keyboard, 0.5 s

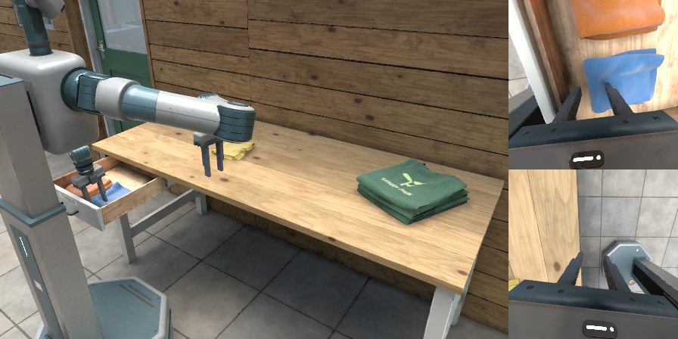R -171 707 1327, 0 100 -1, -70 -1 -71, 50. L -718 947 1498, 6 100 8, 59 -10 80, 58. Base. Camera 1648, -1 47 88, 100 3 0

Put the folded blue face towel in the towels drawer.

L> d3 r29 w4 k1 x1
